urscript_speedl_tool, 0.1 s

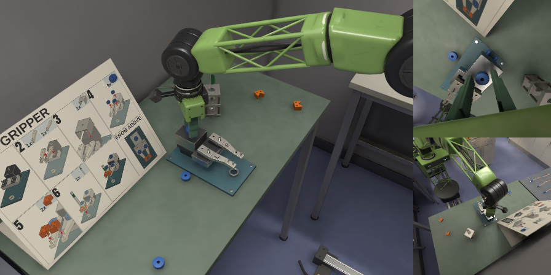R -51 750 728, 0 100 0, -32 0 95, 34. Base. Camera 844, -1 73 68, 100 1 0

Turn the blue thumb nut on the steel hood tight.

speedl(in_tool([0.000, 0.000, 0.000, 0.00, 0.00, -1.52]), a=5)
rq_move(170)
set_base([0.000, 0.000, 0.00])
